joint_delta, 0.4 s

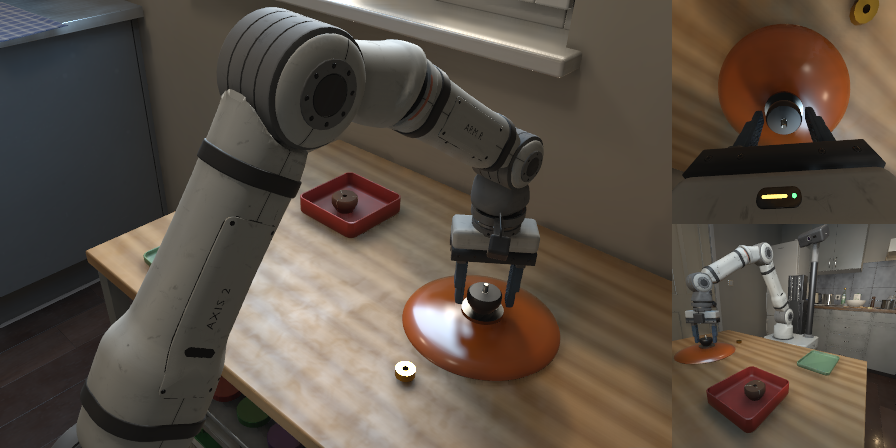R joints 6 27 98 0 55 -43, 599 -55 816, 1 0 -100, -60 80 0, 60. Torso joints 305. Base. Camera -74 -399 1404, 61 58 -54, 69 -73 0

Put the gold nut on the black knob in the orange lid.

R501472491500537500500 B500500500
